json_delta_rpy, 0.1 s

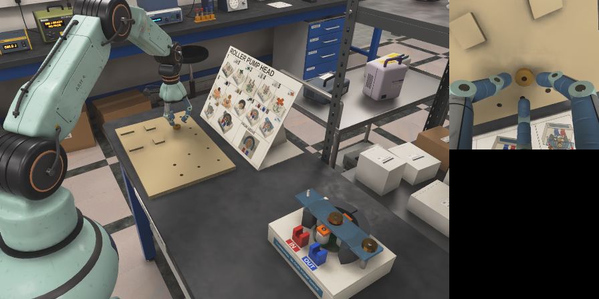R 543 263 58, 0 0 -100, 94 35 0, 38, tips 0 -27 146, 23 13 147, -23 13 146. Base. Camera -112 -650 691, 58 58 -58, 70 -72 -3

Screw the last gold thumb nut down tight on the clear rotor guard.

{"arm": {"position": {"x": -1.0, "y": 0.9, "z": -7.0}, "grip": 0.22, "thumb": {"thumb_x": 0.0, "thumb_y": 5.1, "thumb_z": 0.0}, "index": {"index_x": -4.3, "index_y": -2.4, "index_z": 0.1}, "middle": {"middle_x": 4.1, "middle_y": -2.1, "middle_z": 0.1}}}
